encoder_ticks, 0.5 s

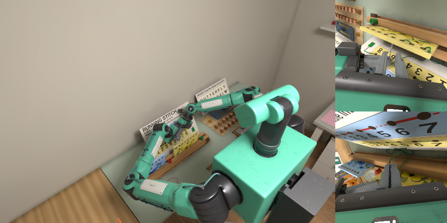R joints 71 36 -96 77 -65 49 -155, 654 -116 141, -1 61 -79, 0 -79 -61, 3. L joints 58 18 -72 81 81 -60 -128, 615 -82 176, -1 -61 -79, -1 79 -61, 18. Torso joints 787. Base. Camera -138 554 1279, 60 -45 -66, -63 -77 -5
2857,2457,959,2924,1303,2604,280,3,2705,2248,1225,2968,2969,1368,597,18,787,0,0,2048

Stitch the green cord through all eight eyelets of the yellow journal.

2864,2502,927,3021,1280,2555,327,0,2668,2251,1199,3032,2908,1396,663,18,787,0,0,2048
